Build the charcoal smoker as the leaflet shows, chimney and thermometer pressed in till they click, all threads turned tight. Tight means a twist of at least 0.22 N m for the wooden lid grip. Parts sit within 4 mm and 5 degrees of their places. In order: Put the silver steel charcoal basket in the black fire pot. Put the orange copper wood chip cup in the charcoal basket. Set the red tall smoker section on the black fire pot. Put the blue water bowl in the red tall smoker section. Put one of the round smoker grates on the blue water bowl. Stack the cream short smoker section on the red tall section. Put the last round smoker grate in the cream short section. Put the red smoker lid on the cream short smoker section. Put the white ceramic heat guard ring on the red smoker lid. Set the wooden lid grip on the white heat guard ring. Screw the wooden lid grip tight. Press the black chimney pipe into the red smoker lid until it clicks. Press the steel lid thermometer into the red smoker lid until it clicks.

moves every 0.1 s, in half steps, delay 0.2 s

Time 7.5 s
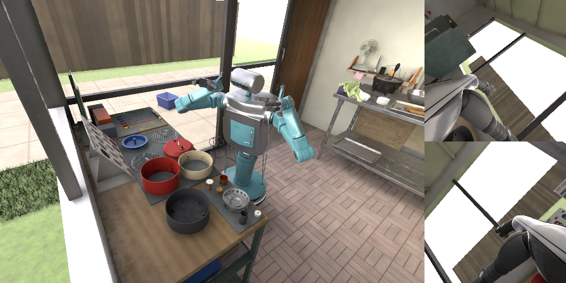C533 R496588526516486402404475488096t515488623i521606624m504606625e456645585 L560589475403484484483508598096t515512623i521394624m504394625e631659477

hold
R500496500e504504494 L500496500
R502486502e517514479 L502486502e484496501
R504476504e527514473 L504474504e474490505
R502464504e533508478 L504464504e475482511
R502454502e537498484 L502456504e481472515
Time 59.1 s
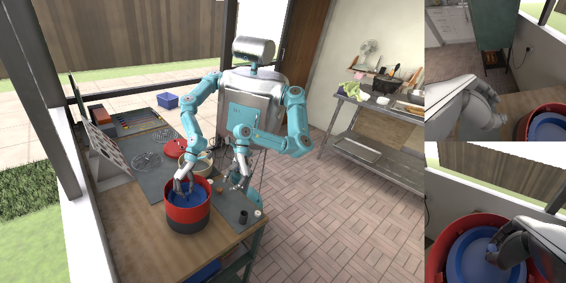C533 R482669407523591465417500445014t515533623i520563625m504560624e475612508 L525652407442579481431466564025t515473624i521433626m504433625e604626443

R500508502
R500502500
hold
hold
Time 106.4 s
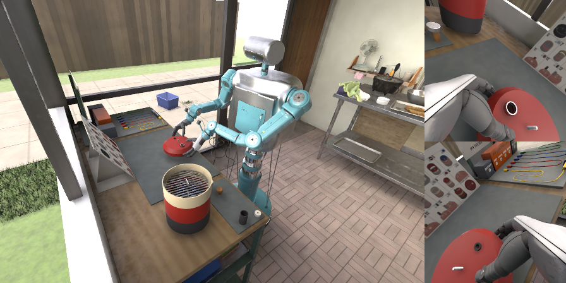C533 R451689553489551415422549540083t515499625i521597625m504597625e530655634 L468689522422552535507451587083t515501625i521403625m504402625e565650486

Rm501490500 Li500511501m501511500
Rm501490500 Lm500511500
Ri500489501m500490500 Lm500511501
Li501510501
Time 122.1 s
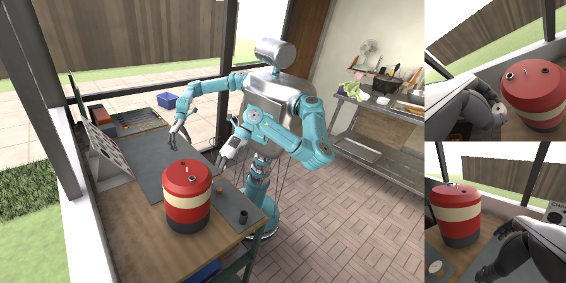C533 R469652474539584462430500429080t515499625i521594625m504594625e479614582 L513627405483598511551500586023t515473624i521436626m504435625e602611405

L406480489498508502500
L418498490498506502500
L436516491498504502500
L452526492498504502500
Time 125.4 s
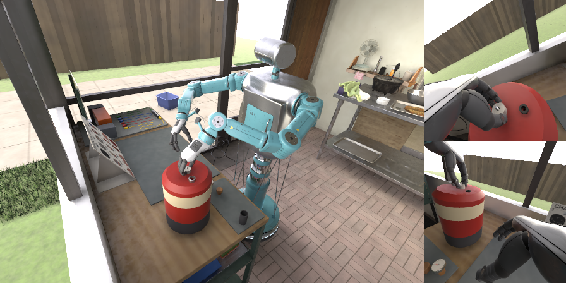C533 R473652472537586465432500427070t516503624i521588625m504588625e479614580 L482634407483598514561500579024t515474624i521435626m504435626e576608418

R573542454515486519500t500503500i500498500m500498500 L508456496500504502500t500502500i500497500m500497500
R572546456515486519500i500497500 L516442503504508504500t500508500i500490500m500492500
R572548456513488519500t500508500i500494500m500496500e518512425 L523440513508514508500t500510500i500488500m500489500
R572550456513488519500t500502500i500499500m500499500e522510425 L530450534513520513500i500491499
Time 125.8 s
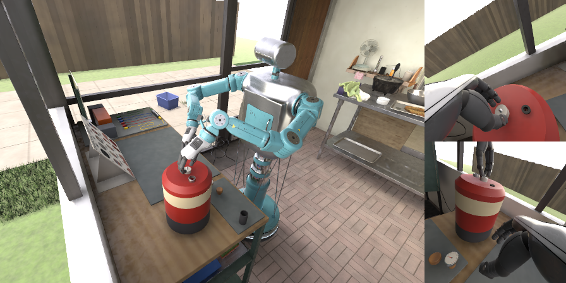C533 R487660463529593477438500421054t516512624i521581625m504581625e480616567 L483629406483597515565500576029t515476624i521432626m504432625e576607417

R572550456513488521500t500499500i500502500m500501500 L533464552517526515500
R572552456513486521500 L535476564519528515500
R568554457511486519500 L535482566519528513500
R562552461509488518500 L533490564517528511500
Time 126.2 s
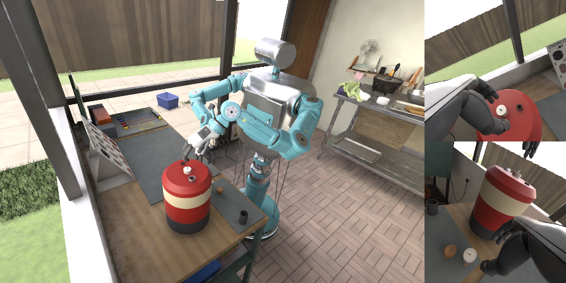C533 R499669455519597487445500417048t516516625i521578625m504579625e485619551 L487619412478595523573500568049t515485624i521421625m504421626e583607413

R552550469507490516500 L529496560517526511500
R537544478507492514500 L524512547518522509500
R523538485505494510500 L516522535516518507500
R512522493e513502485 L507518518510512505500
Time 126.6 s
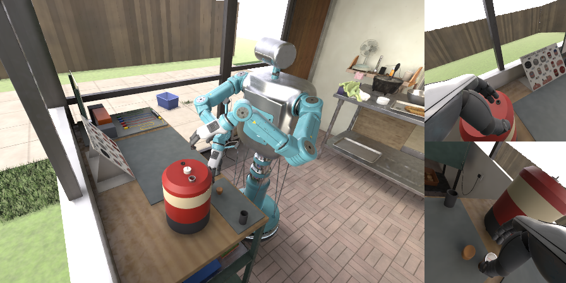C533 R514681446505600497453500411052t515513625i521580625m504581625e493624537 L495616427476588541587500550050t515486624i521421625m504421626e590613410

R504508498500498502500 L502506506
hold
hold
hold
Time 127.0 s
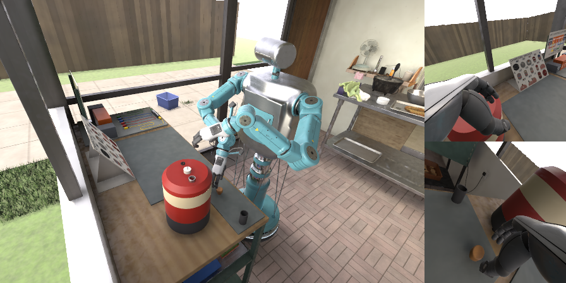C533 R517687445500600500456500410052t515513625i521580625m504581625e497625533 L497618432477584550591500542050t515486624i521421625m504421626e593617410

R506518496
R512536493
R512542493500502500500
R508538494
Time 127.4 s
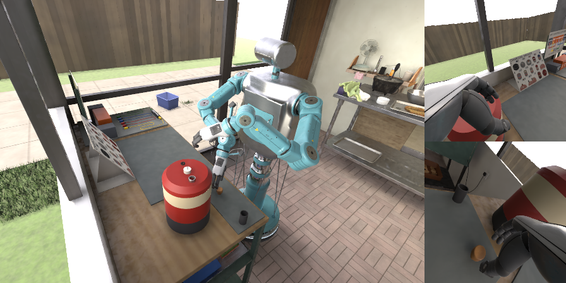C533 R518689444500600500456500410052t515513625i521580625m504581625e498626532 L497619432477584550591500542050t515486624i521421625m504421626e593617410

R504536498
R502534500
R500522500
hold
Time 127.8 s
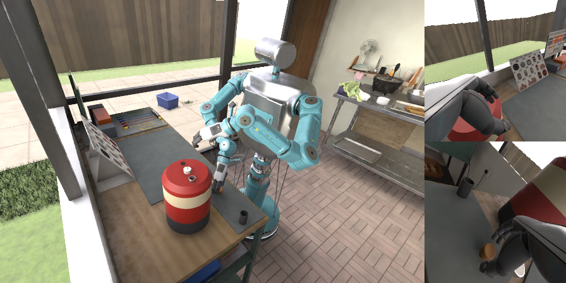C533 R519696443500600500456500410052t515513625i521580625m504581625e502630531 L497619432477584550591500542050t515486624i521421625m504421626e593617410

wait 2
Rt500506500i500494500m500495500
Rt500511500i500489500m500489500
Rt500512500i500488500m500488500
Rt500511500i500489500m500489500
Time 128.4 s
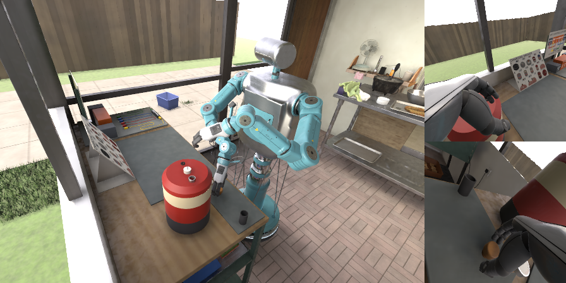C533 R519699443500600500456500410050t516514625i521579625m504579625e503632531 L497618432477584550591500542050t515486624i521421625m504421626e593617410

Rt500503500i500494500m500495500
Rt500500499i500498499m499500500
Rt501515495i499490496m500497498
Rt503530490i499482494m500492497
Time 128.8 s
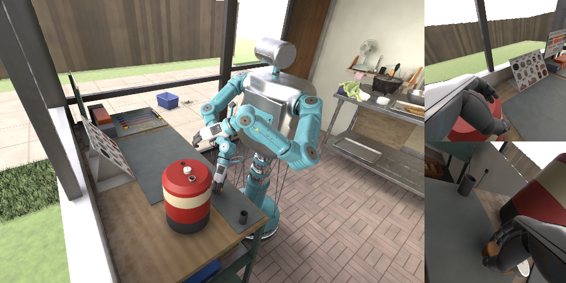C533 R519699443500600500456500410028t515524625i521568626m504567626e503632531 L497618432477584550591500542050t515486624i521421625m504421626e593617410

Rt504538484i499475490m501488495
Ri499474490
R500488502t504534487i498475491
R500466502500498500500t503527491i497480494m500491497
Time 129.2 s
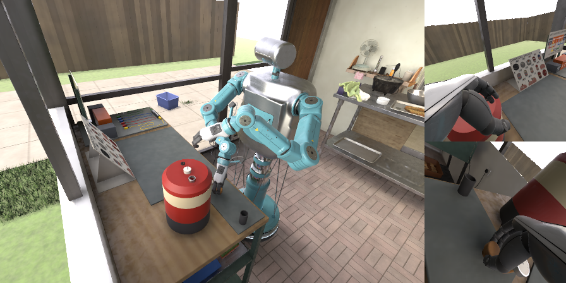C533 R519699443500600500456500410025t515527624i522567625m504566625e503632531 L497619432477584550591500542050t515486624i521421625m504421626e593617410

R500442504500492500500t504525492i498482494e474464503
R502424508500486500500t504523493i499484495m500493498
R499410518502484500500t503522493
R500402530502482500500
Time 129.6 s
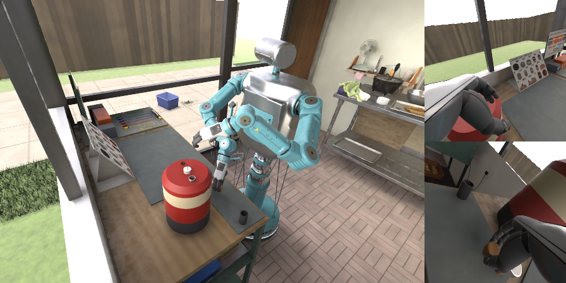C533 R519692444500600499458500409025t515526624i522567625m504566625e500628532 L497619432477584550591500542050t515486624i521421625m504421626e593617410

R502402544500480500500t503524492i498483494e452442536
R501406556500478498500t503525492i498482494m501492497 Le502494496
R499412566502480498500
R496418574502480500500t504526491i499481494
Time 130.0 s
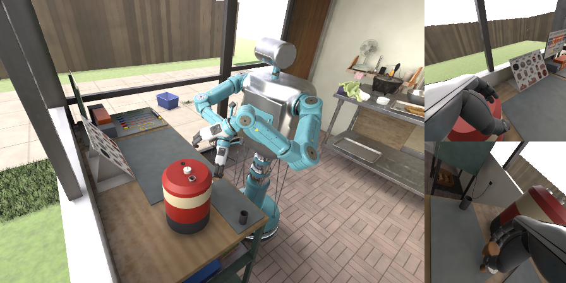C533 R519673450499600499470499405025t515526624i522567625m503566625e491617537 L497619432477584550591500542050t515486624i521421625m504421626e593617410

R492426582502480500500
R488432585502478498500
R483438589502478498500
R481444593500480500500e479460597
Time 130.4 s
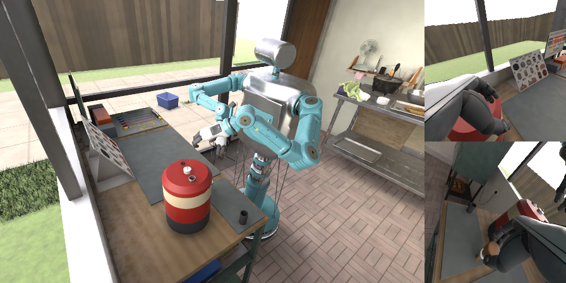C533 R519655465499600499484499401025t515526624i522567626m504566625e482607551 L497618432477584550591500542050t515486624i521421625m504421626e593617410

R475450595502480500500t503525492i498482494e484462607
R471452595502480498500e494468612
R465456594502480498500e504476616
R459460594502480498500e514478617
